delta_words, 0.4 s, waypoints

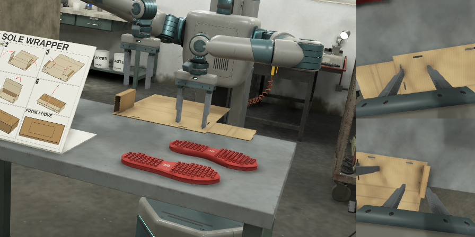R -105 359 1644, 0 100 1, -95 0 32, 70. L 96 443 1536, 0 100 0, -95 0 32, 80. Base. Camera 1278, 3 27 96, 99 -12 0

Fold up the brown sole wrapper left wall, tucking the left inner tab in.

R right 25 down 52 near 53 tipaway 0 L right 1 down 7 cw 1 open 1 B500500500
